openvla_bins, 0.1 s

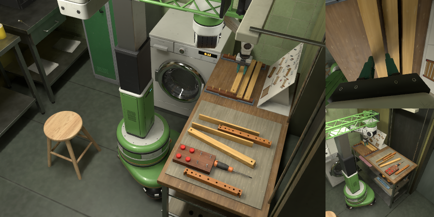R 518 -246 2101, 1 68 73, 91 29 -28, 33. Base. Camera 2311, -1 -68 -73

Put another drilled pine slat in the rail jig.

129 129 129 128 128 128 0 128 128 128
